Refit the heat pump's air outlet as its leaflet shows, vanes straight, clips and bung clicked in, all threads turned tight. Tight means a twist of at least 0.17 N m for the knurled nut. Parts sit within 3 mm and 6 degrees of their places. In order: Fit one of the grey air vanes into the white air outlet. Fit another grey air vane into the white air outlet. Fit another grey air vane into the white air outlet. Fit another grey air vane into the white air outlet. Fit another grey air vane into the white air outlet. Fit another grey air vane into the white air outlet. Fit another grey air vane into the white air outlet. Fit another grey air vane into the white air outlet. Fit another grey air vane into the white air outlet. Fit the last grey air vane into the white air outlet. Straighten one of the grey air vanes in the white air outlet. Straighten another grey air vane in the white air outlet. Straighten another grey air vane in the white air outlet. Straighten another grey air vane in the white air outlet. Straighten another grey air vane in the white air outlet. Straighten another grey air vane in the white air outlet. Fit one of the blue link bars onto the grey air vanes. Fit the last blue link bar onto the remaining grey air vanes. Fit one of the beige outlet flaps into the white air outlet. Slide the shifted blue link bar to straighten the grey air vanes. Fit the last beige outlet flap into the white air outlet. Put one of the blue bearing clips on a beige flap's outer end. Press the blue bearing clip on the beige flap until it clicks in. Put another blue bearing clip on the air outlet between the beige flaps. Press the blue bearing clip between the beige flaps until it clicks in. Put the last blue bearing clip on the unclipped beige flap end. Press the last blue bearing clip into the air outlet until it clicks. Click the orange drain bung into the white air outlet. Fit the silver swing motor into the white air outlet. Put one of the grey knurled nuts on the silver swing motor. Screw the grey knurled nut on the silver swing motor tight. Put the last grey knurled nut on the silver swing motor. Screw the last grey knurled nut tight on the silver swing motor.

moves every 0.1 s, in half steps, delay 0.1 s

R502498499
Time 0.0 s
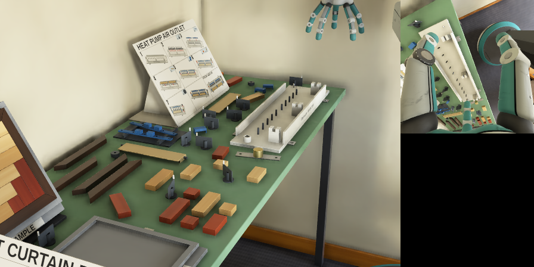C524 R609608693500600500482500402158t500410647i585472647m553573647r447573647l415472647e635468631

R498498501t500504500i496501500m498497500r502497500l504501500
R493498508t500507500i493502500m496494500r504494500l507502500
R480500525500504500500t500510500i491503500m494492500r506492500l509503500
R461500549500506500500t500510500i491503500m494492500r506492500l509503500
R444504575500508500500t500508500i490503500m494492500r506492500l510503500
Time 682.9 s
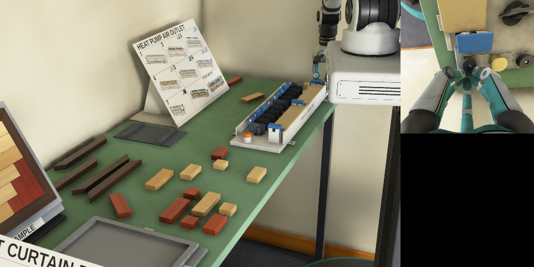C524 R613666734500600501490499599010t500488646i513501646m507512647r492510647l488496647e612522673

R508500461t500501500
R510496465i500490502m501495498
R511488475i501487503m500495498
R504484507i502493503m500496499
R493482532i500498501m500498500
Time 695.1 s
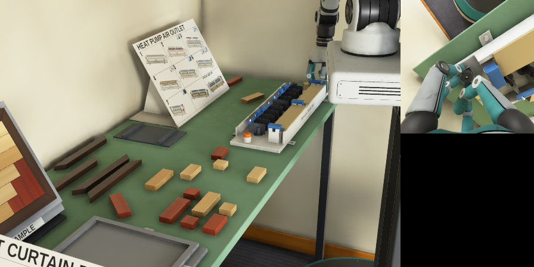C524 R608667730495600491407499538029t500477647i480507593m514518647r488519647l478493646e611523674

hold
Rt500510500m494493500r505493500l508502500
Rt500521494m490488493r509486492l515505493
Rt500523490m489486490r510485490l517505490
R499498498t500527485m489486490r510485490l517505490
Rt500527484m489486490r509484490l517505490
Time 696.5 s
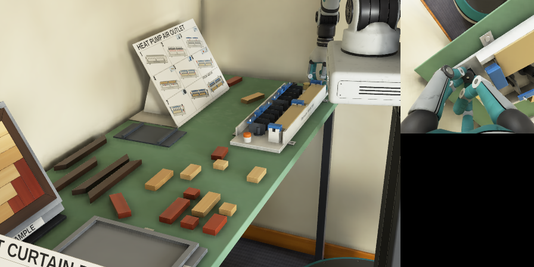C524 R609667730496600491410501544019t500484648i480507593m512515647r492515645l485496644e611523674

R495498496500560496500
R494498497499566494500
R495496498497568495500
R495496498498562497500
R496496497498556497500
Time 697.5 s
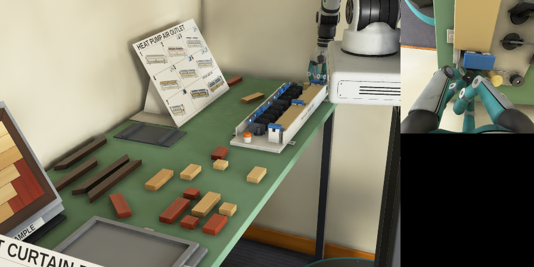C524 R609667730496600492474507596018t500485648i480507593m518507645r497517643l486504642e611523674

hold
hold
R493496499501488502500
R493496499502474503500
R492494498501482502500
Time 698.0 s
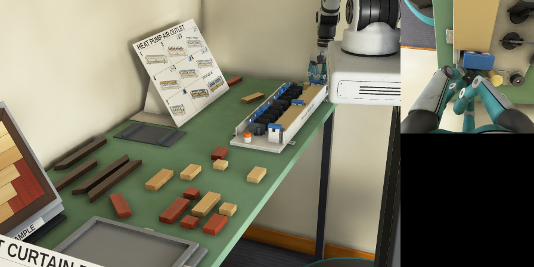C524 R609667730496600491468507594018t500485648i480507593m518508645r497516643l486503642e611523674

R492496498501494502500
hold
hold
R494496497500502500500t500510493m499502498r497500498l497497499
Rt500488498m505507500r495507500l492497500
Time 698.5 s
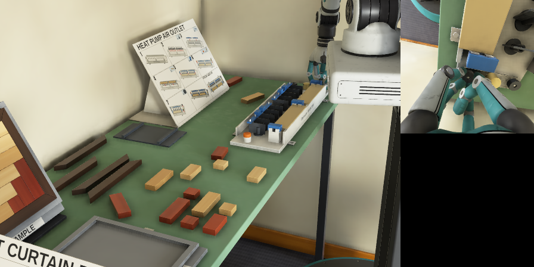C524 R609667730496600491462506592018t500485648i480507593m517508645r495516644l486503642e611523674

Rl492497500
Rt500488498m506507499r495507499l492497499
Rt500493501m507509501l492497499
R498500501t500499502m508510503r500501500l495498499
Rt500502502m507510506r501499501l498499500
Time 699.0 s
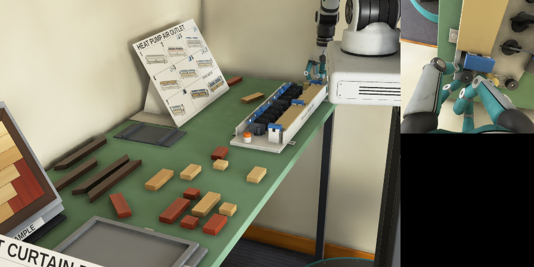C524 R608667729495600491462506592036t500472645i480507593m520512642r489524642l475499641e611523674

Rt500503501m503507505
Rt500502500m499505504r501498500l501501500
Rm497504504
Rm495504503
Rm496505504
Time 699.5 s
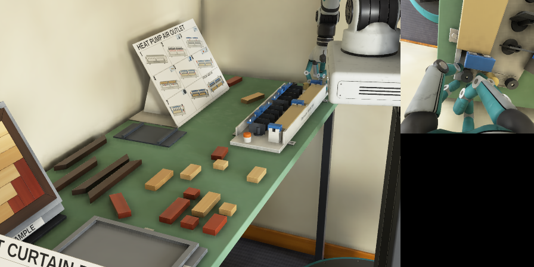C524 R608666730495600492462506592033t500474647i480507593m520512645r490522643l474499641e611523674

R499502498499498498500m498506503
R499500498500490500500m502507502
R500498500501476502500m505507500
R500498500502450503500m508505499
R499498498503428505500m511503498
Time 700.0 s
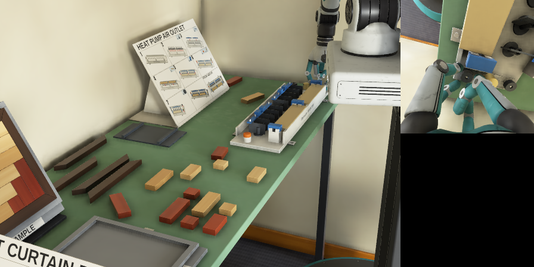C524 R608666730495599491454505589032t500474647i480507593m517515646r491522643l474499641e611523673

R498500497503422505500m510500497
R499500498503428505500t500502500m497499500r499498502l502497503
R499502498503444505500m490500502r498497503l505496503
R501502497502464503500t500503500m488500503r497497503l506496503
R501500497501484502500m492500502l503497503
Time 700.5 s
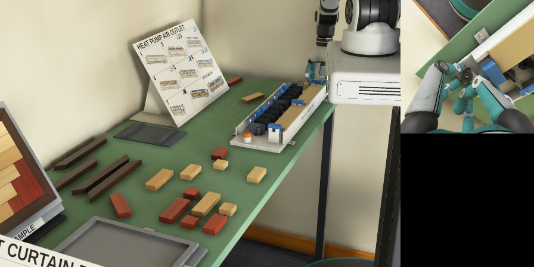C524 R608667730495599491409500542034t500476647i480507593m520517646r489521645l476496644e611523674

Rm495500501r499498501
hold
hold
Rt500510500m494493500r505493500l509502500
Rt500523491m490487492r509487493l515504494
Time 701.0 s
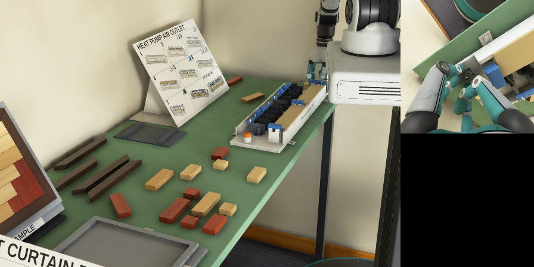C524 R608667730495599491408499538029t500477647i480507593m514518647r487518647l478493646e611523674

Rt500525487m489486490r510485490l517505490
Rt500529482m489486490r510485490l517505490
Rm488486490r509484490l517505490
Rm488486490r507483489l517504489
Rt500526483m487486489
hold
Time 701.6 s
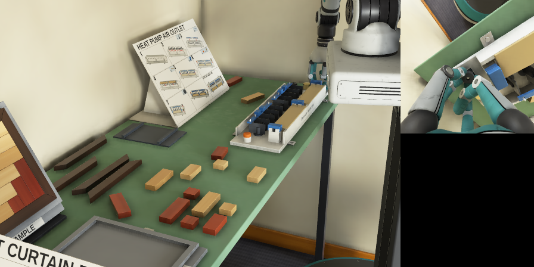C524 R609667730496599491407499538019t500485647i480507593m511516647r491515646l485496645e611523674

Rr508483489
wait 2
R495496498500514500500
R495496498501532497500
R495496498500550496500
R494496497497560495500
R494496497497566495500
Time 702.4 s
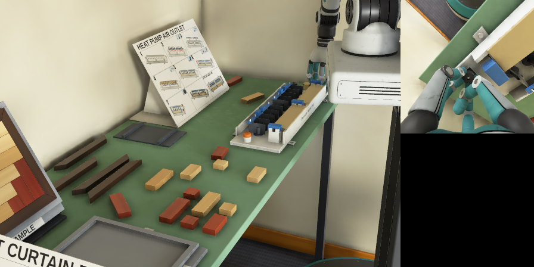C524 R609667730496600491424503565019t500485647i480507593m514514647r495517645l485498644e611523674

R495496498497566495500
R495496498497562495500
R495496498498556497500
R496496500501546497500
R496496500501534497500
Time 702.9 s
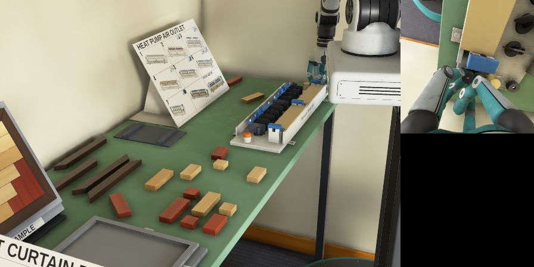C524 R609667730496600491465507594019t500485647i480507593m517509645r499519644l485503643e611523674

R493494499499522498500
R493494499500512500500
R493494499500508500500
hold
hold
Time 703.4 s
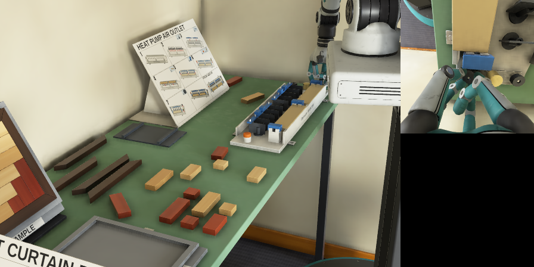C524 R609667729496600491475508597019t500485647i480507593m518508645r499519644l486504643e611523674

R493494499501486502500
R493494499502474503500
R493496499502480503500
hold
hold
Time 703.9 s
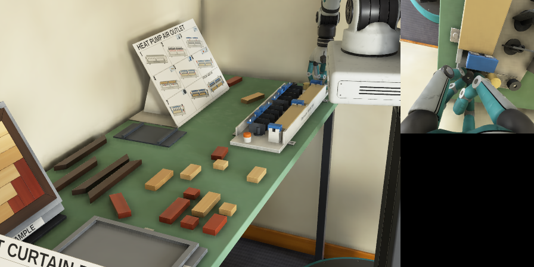C524 R609667730495600491462506592019t500485647i480507593m516509645r496518645l485503643e611523674

Rt500510493m502503500r497500499l497497499
Rt500488498m505507500r495507500l492497500
Rl492497500
Rt500488497m505508499r495507499l492497499
Rt500495501m506510502r499503500l492497499
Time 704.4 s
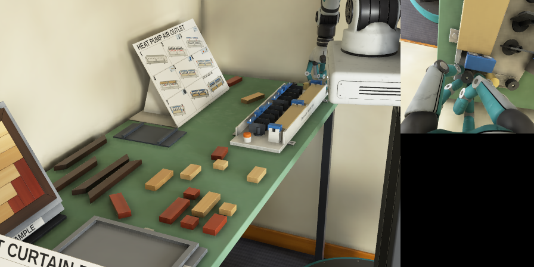C524 R608667730495600491462506592033t500474645i480507593m518512643r492524645l477500642e611523674

Rt500501502m506510504r501499500l495499499
Rt500504503m503506505l498500500
Rm500502503
Rm497499502l501500500
Rt500501500m495498502
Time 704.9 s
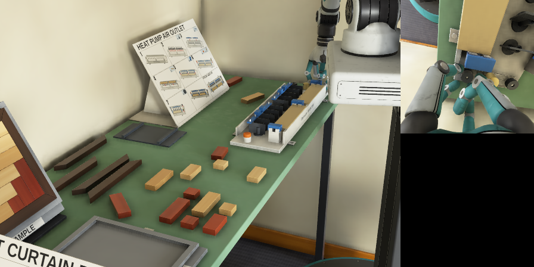C524 R608667730495600492462506592031t500476647i480507593m519512645r493523644l473499642e611523674

Rm494498502
Rm496501502
Rm500503501
R499496498500490500500m505506500
R499494498501474502500m507506499
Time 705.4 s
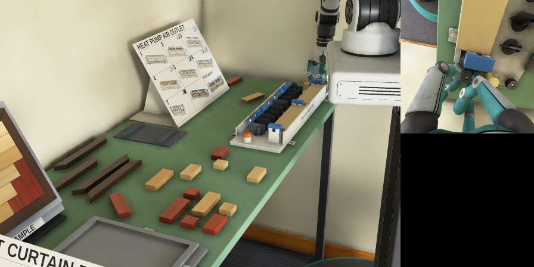C524 R608667730495599491460506591028t500477647i480507593m515511646r493523644l473499642e611523674

R500496500502450503500m509505499
R502496499503428505500m509504499
R501498497504422507500m501502500r498498501l502499502
R499500498504428507500m494501502r497497502l504497503
R499502498503444505500t500501500m491501502r496496502l506496503
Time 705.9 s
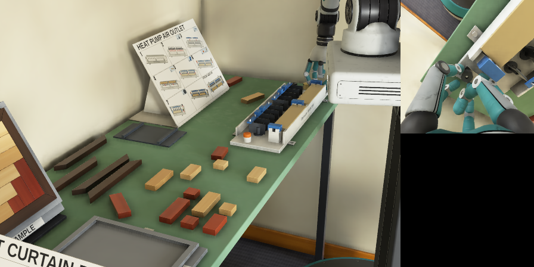C524 R608666730495599491419501558035t500477647i480507593m523517645r491522645l474498643e611523674

R499502498501464502500m492501501r497497501l504496503
R501500497503482501500
Rm497500500r499499500
R499498498500500500500r499499500
Rt500500499m499500500
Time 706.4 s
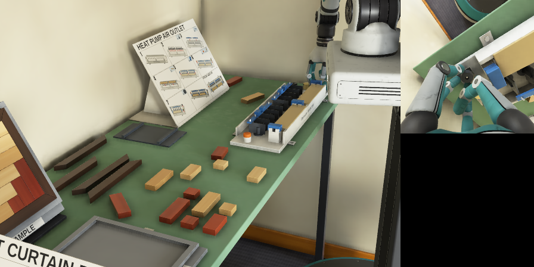C524 R608667730495600491407499537029t500478647i480507593m514518647r487519647l478493646e611523674

hold
Rt500509500m495493500r505493500l509502500
Rt500522492m490487493r509487494l515504494
Rt500524489m489485490r510485490l517505490
Rt500527485m489485490r510485490l517505490
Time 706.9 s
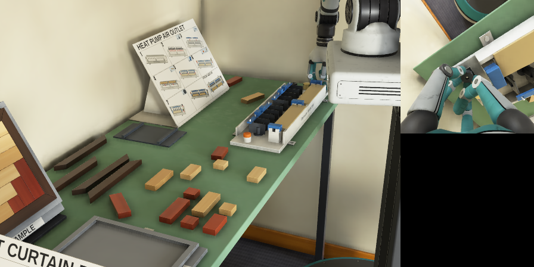C524 R609667730496600491407499537019t500483648i480507593m511515647r490514646l483495647e611523674

Rt500526484m489485490r509485490l517505490
Rr508484489l517504489
Rm488484489
hold
Rl516505490
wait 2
R496498497500516500500
R496498497499534498500
R495498496498550497500
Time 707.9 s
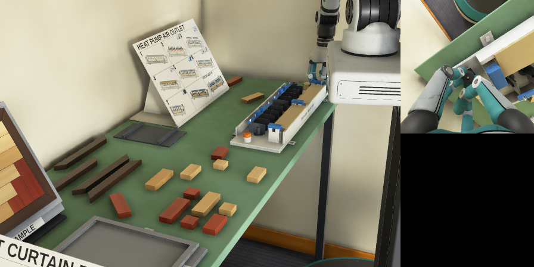C524 R609667730496600491410500544018t500485647i480507593m512515647r492515645l485496645e611523674

R494498497497560495500
R494498497497566495500
R494498497499566494500
R494496497499562494500
R495496498498556497500
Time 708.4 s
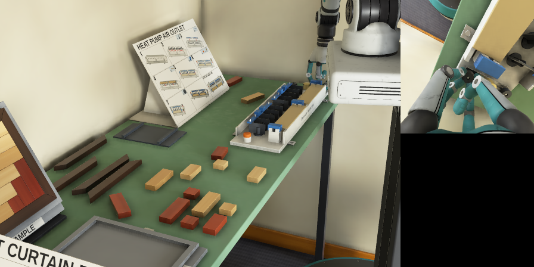C524 R609667730496600491446505584018t500485647i480507593m515510646r497518644l484501644e611523674

R495496498498544497500
R495496498499534498500
R495496498500522500500
R495496498500512500500
hold
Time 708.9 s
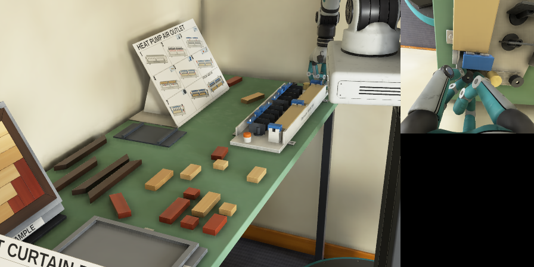C524 R609667730496600491474507596019t500485647i480507593m517508645r500518644l485504643e611523674

hold
hold
R495496498501488502500
R495496498502476503500
R495496498501482502500
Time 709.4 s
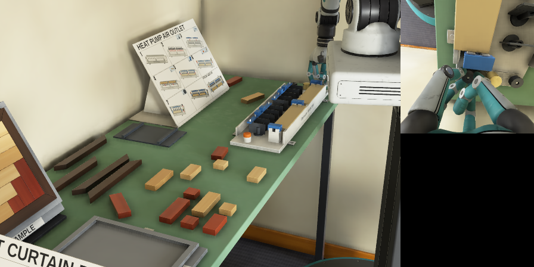C524 R609667730496599491465507593019t500485647i480507593m516508646r499518644l485504643e611523674

hold
hold
Rt500509494m500503499r497500499l497497499
Rt500488498m505507500r495507500l492497500
R496496500503500501500l492497500
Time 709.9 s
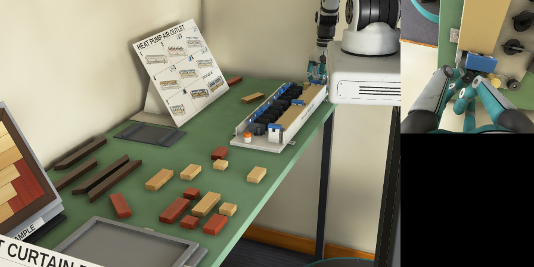C524 R609667729496599491462507592022t500483646i480507593m517509645r498521644l481502643e611523674

Rt500488497m505507499r494507499l492497499
Rt500495501m506509501r497504500l493498500
Rt500501502m507511503r499501500l497499500
Rt500504503m507511506r501499501l500500501
Rm504508505l501501500
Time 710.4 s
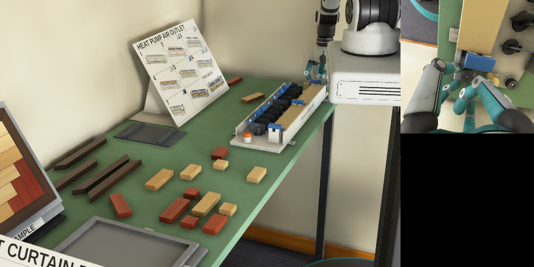C524 R609667730495600492462506592036t500473647i480507593m520513643r493526643l473500643e611523674

Rm501505504r501499500
Rt500501500m499503504
Rm497502503l501500500
Rm497503503
Rm498504503
R499500498500490500500m500506502
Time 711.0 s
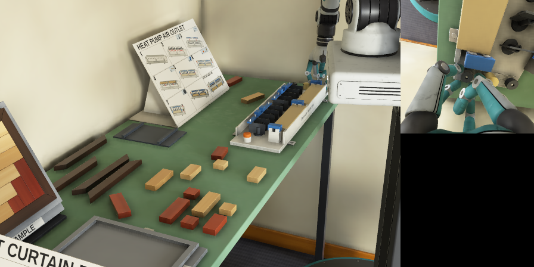C524 R608667730495600492462506592031t500476647i480507593m518512646r494525644l475500643e611523673

R499498498500474500500m502507500
R499498498502450503500m505507499
R499498498503428505500m508505499
R501498497503422505500m510502498
R499500498503428505500m500499500r498497501l501498501
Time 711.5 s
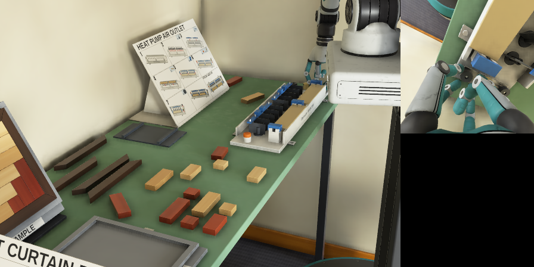C524 R608666730496600492427503568036t500476647i480507593m522518646r494525644l475500643e611523673

R499502498503446505500t500501500m493499501r496495502l502495503
R499502498502464503500m490500502r495495503l503495503
R501500497501482502500m492500501r496496502l503496502
Rt500501499r497497501
Rl501498500
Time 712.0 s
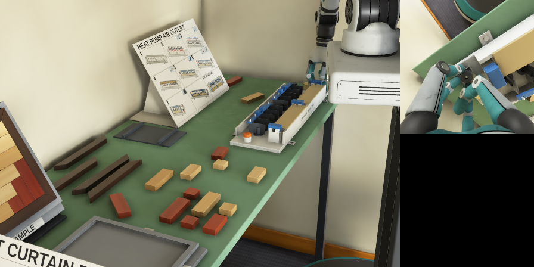C524 R608667730495600491407499537030t500477647i480507593m515518647r488520647l478495646e611523674

hold
Rt500509500m494493500r505492500l509502500
Rt500521493m490487493r509487493l514504494
Rt500524489m489486490r510485490l517505490
Rt500527485m489486490r510485490l517505490
